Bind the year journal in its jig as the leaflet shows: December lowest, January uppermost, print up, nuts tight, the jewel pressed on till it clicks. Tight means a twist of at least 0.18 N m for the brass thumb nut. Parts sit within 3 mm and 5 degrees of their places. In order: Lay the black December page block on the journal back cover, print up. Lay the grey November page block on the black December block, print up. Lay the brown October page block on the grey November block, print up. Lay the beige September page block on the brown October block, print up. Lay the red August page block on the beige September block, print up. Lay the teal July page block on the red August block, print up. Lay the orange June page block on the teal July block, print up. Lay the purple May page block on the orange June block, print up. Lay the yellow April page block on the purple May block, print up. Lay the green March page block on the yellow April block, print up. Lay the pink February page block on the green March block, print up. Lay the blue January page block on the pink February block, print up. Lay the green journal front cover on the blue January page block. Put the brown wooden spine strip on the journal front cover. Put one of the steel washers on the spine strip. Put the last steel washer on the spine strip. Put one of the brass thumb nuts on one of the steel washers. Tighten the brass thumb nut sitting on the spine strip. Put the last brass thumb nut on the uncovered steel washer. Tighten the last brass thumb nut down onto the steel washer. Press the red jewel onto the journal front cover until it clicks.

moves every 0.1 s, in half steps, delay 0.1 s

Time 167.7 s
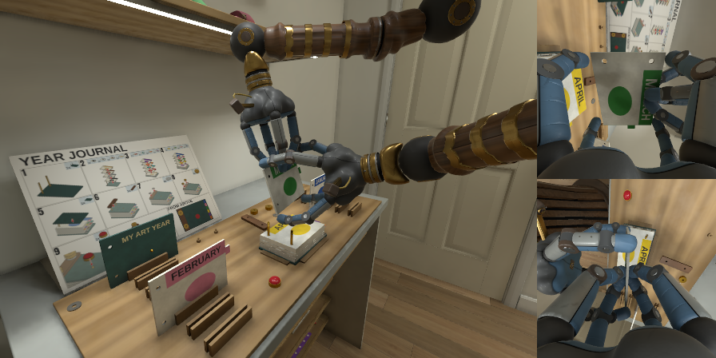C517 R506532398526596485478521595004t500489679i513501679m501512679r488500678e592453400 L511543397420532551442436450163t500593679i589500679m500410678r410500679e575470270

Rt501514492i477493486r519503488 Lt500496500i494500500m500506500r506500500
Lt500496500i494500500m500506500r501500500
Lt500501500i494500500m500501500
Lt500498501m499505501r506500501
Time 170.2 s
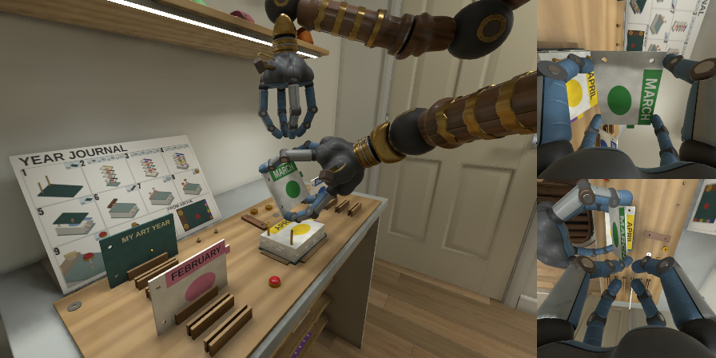C517 R514514416505600496484505599033t500473679i526500679m500526679r474500678e611462399 L513545398430554546429442461149t500588679i580499679m502419679r417502679e576470268

R565508563506512503500 L508508511470506461500
R574524553506516503500 L508514511467506456500m492511500r511491500
R583540544504518503500 L509518513467504454500
R588554532503518501500 L510522515466504453500
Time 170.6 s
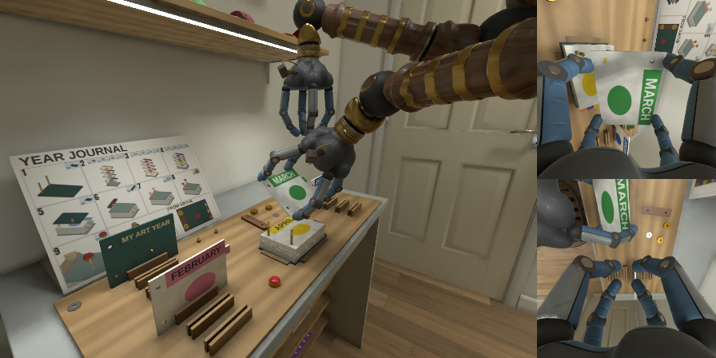C517 R528516430500600499495501600034t500473679i527500679m500527679r474500678e623466394 L515549400451581534413458475149t500588679i580499679m502419679r417502679e573470277

R588560528502518499500 L509528513466506453500
R586562522502516499500 L508536511467506454500
R585560523502516499500 L506538511468504458500
R581558520502516499500 L504528507475502470500
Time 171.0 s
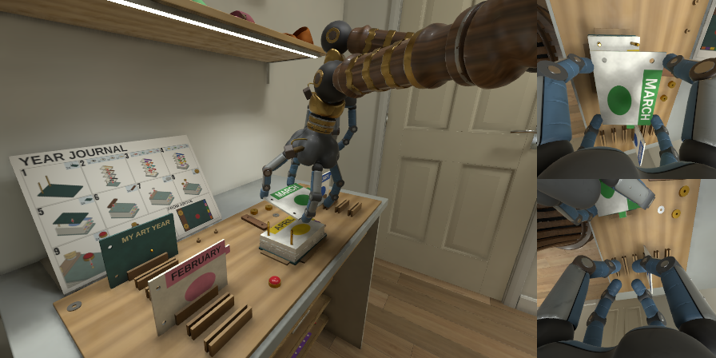C517 R547529437499600499508501600034t500473679i527500679m500527679r474500678e635470383 L518556402483598513402485486149t500588679i580499679m502419679r417502679e566469297

R573552518502514499500 L503516501485500481500
R556538511502510499500 L503508496493500490500
R537522505502508499500
R516510500 L500500496497500499500
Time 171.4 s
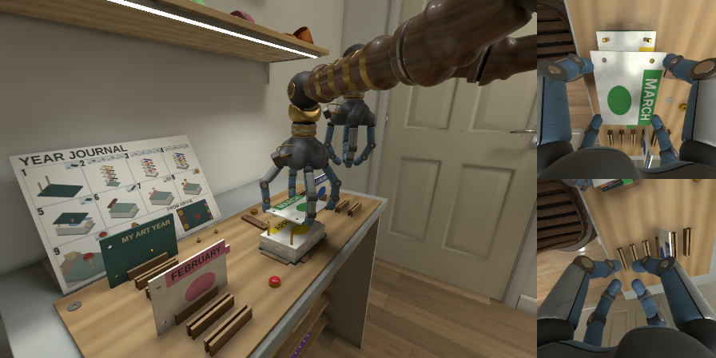C517 R562540442500600499518501598034t500473679i527500679m500527679r473500678e643470375 L519561403499600501401499488149t500588679i580499679m502419679r417502679e560466309

R504502498
hold
hold
hold
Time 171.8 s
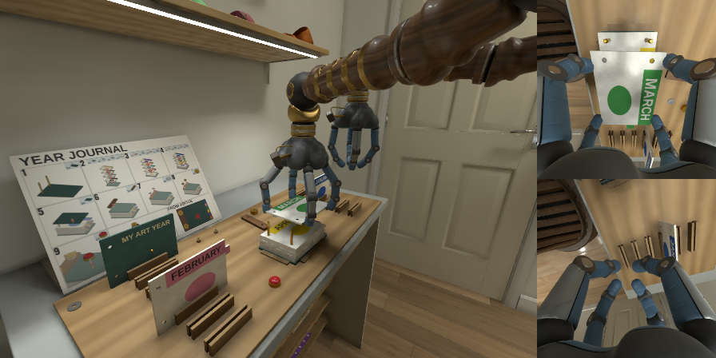C517 R564542442500600500520500598034t500473679i527500679m500527679r473500678e643470374 L519561403500600499401500488149t500588679i580499679m502419679r417502679e560466310

hold
hold
R500496496 L500496496
hold
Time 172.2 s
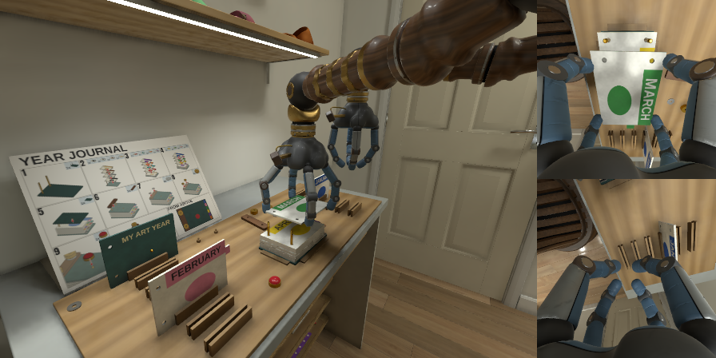C517 R564542442500600500520500598034t500473679i527500679m500527679r473500678e643470374 L519561403500600499401499488149t500588679i580499679m502419679r417502679e560466310

hold
R501500497
hold
L494504489502500499500
L483510477502498499500
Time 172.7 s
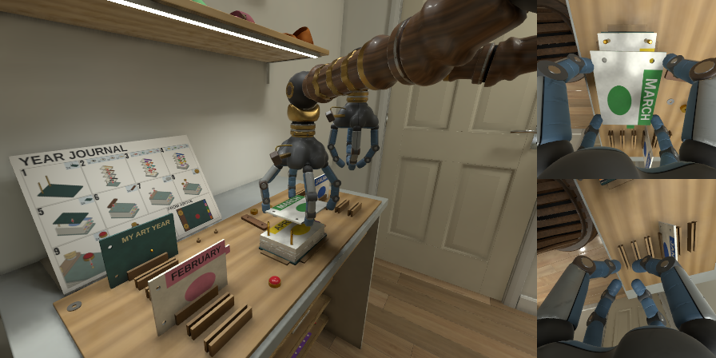C517 R564542442500600500520500598034t500473679i527500679m500527679r473500678e643470374 L519561403500600499401500488149t500588679i580499679m502419679r417502679e560466310

L481512474502496499500
L487512480
L493512490
L498512496
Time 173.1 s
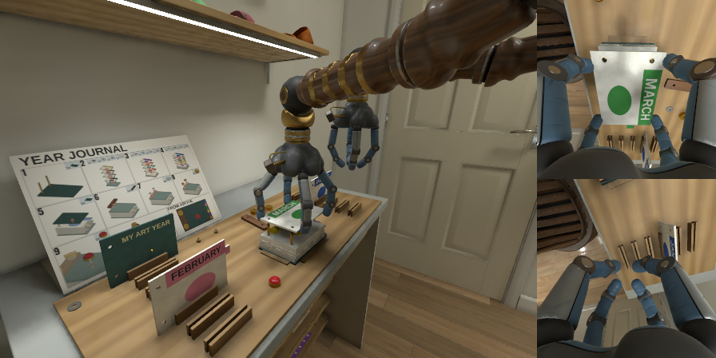C517 R564542442500600500520500598034t500473679i527500679m500527679r473500678e643470374 L516564399500600500401500487149t500588679i580499679m502419679r417502679e560466307

L502514499
L501522497
L501530497
L501534497
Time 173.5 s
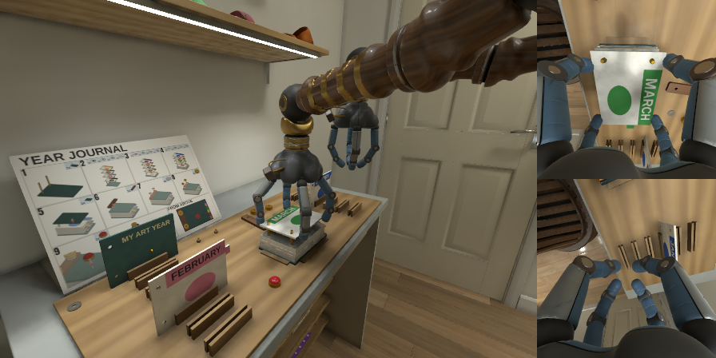C517 R564542442500600500520500598034t500473679i527500679m500527679r473500678e643470374 L515568399500600500401500487149t500588679i580499679m502419679r417502679e559466309

L501524497
hold
hold
hold
